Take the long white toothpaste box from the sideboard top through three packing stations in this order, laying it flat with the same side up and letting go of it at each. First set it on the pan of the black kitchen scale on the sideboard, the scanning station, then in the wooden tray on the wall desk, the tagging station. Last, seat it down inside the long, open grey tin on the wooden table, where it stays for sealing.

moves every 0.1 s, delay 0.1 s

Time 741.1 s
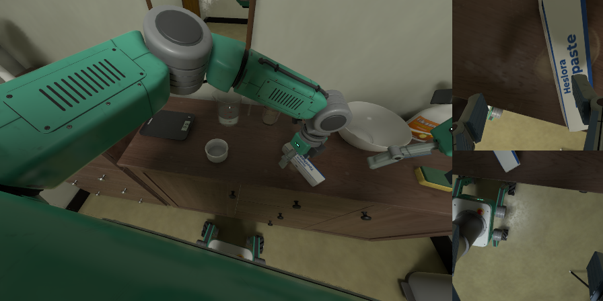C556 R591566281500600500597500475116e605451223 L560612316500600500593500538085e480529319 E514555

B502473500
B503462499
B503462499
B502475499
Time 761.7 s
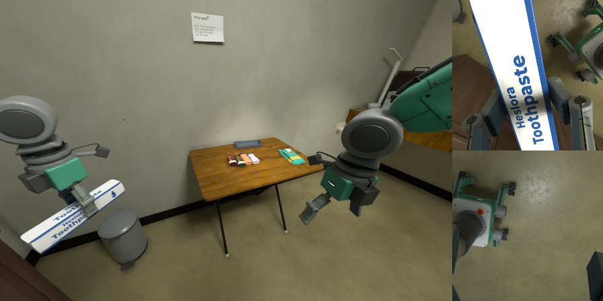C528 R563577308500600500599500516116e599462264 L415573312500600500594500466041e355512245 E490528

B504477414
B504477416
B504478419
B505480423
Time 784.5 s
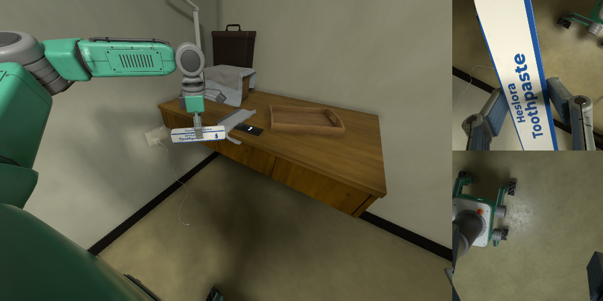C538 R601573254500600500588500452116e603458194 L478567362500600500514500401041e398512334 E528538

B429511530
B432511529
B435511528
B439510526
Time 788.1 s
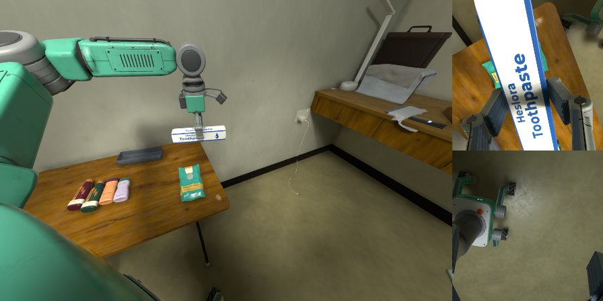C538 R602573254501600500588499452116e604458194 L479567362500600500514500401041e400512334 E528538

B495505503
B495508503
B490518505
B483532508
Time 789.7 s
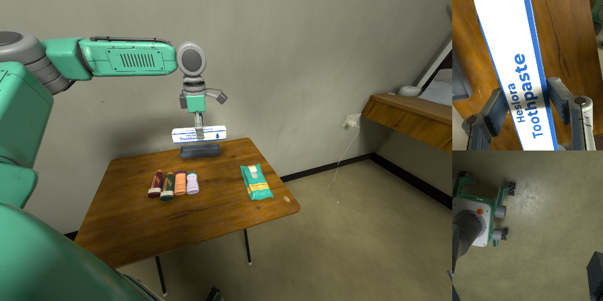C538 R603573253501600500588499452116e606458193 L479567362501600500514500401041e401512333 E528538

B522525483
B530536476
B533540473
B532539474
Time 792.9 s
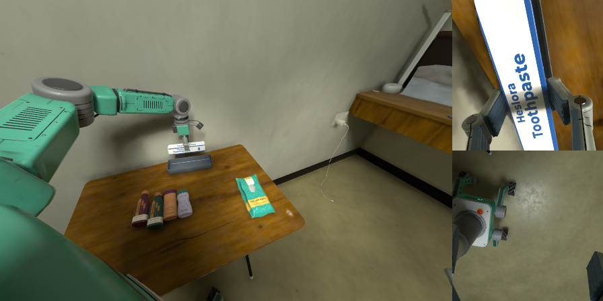C538 R601573254500600500588500452116e602458194 L451617404500600499520499402041e402534340 E528538

L501527499
L501517498
L501507498
hold
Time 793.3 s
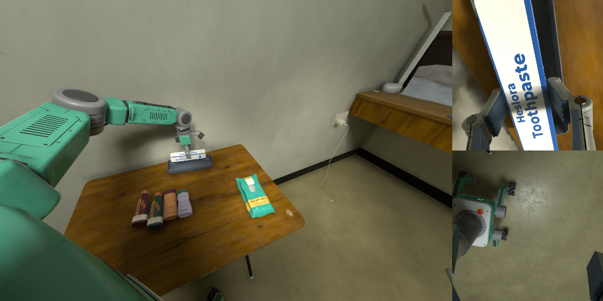C538 R601573254500600500588500452116e602458193 L451629405500600500520500402041e405541341 E528538

hold
hold
hold
L500503498
L501508497
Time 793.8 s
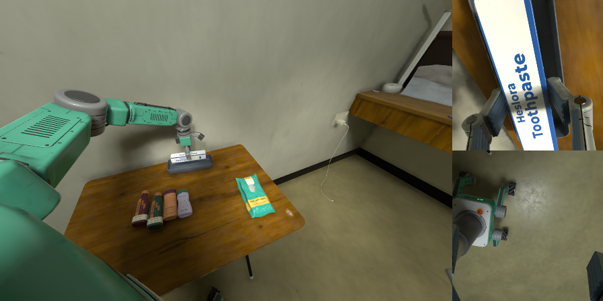C538 R601573254500600500588500452116e602458193 L451630405500600500520500402041e405541341 E528538

L501515497
L501518498
L501519498501501500500
L500516498
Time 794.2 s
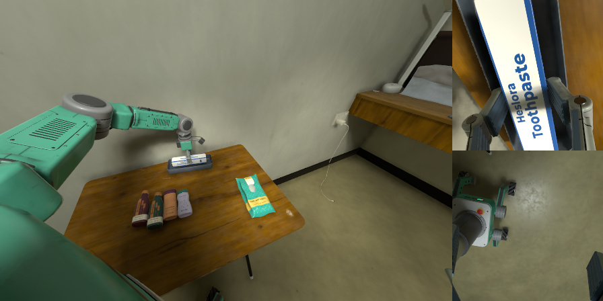C538 R601573254500600500588500452116e602458193 L451637405500600500520500402041e407544342 E528538

L500511499
L500507498
L501503499
L500500499
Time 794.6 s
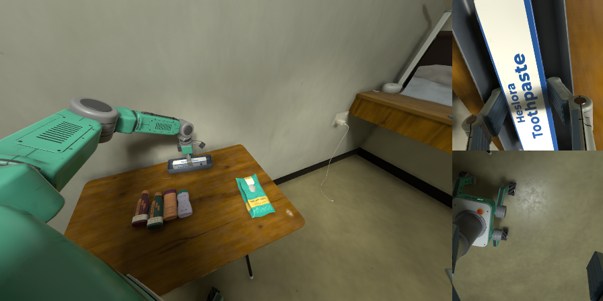C538 R601573254500600500588500452116e602458193 L451642405500600500520500402042e409547342 E528538

R500499499
hold
L500498499
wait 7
L500497499500500500510
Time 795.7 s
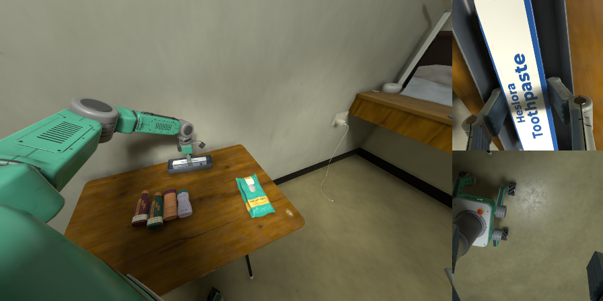C538 R601573254500600500588500452116e602458194 L451642405500600500520500402041e409547342 E528538

L500498499500500500507
hold
L501498498
hold
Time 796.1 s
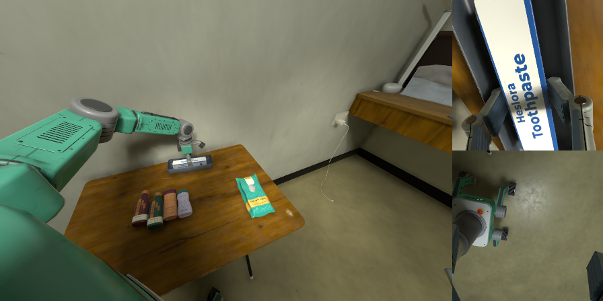C538 R601573254500600500588500452116e602458194 L451642405500600500520500402047e409547342 E528538

hold
hold
L500494499
L500489499
L500479499
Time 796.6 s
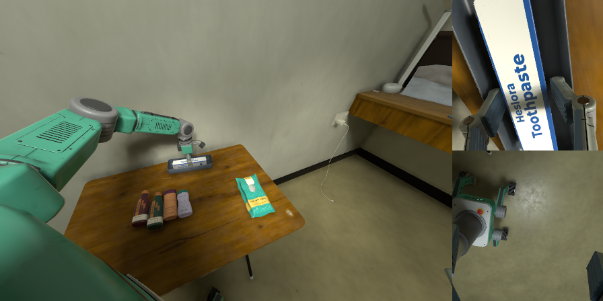C538 R601573254500600500588500452116e602458194 L451642405500600500520500402049e409546342 E528538

L500468498500500500526
L500457495
L500450492e485479495
L499449482
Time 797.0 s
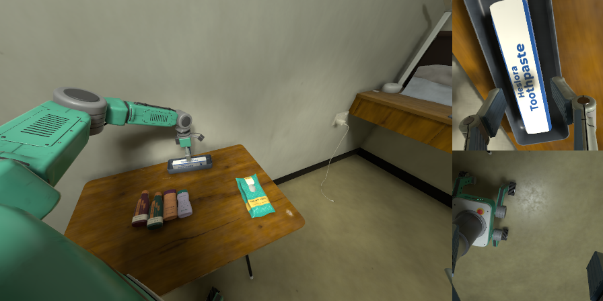C538 R601573254500600500588500452116e602458193 L451628404500600500519500402049e405540341 E528538

L497454469
L496464458
L496474452
L496483456e473498484
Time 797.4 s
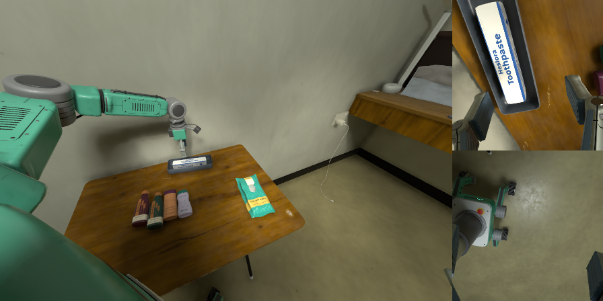C538 R601573254500600500588500452116e602458194 L450612391500600501520501402075e393531336 E528538

L497489467
L498494480
L500496491
hold
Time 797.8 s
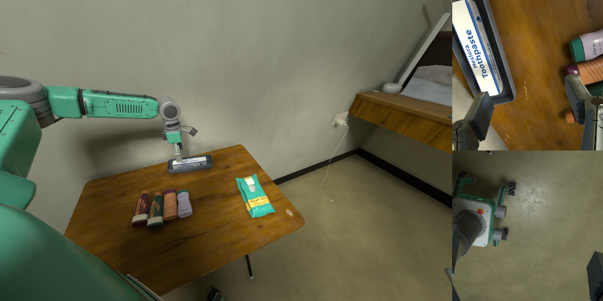C538 R601573254500600500588500452116e602458194 L448608380500600501520501402075e384530330 E528538

hold
hold
hold
hold
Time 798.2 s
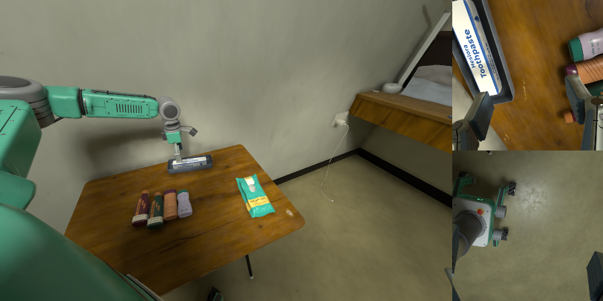C538 R601573254500600500588500452116e602458194 L448608380500600500520500402075e384530330 E528538

hold
hold
hold
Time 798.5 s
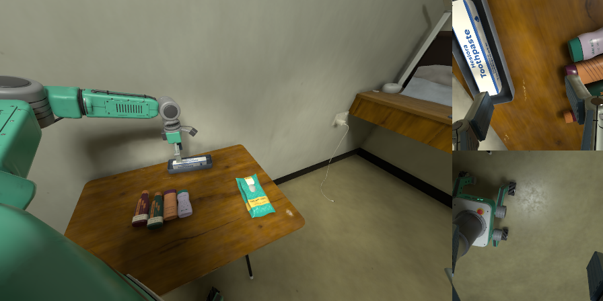C538 R601573254500600500588500452116e602458194 L448608380500600500520500402075e384530330 E528538

hold
hold
hold
hold
L500498498
done
